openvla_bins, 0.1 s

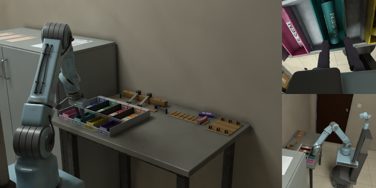R -300 95 1814, 13 88 45, 76 20 -61, 27. Base. Camera 724, -1 -95 -32

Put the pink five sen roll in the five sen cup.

128 125 127 128 128 128 117 128 128 128
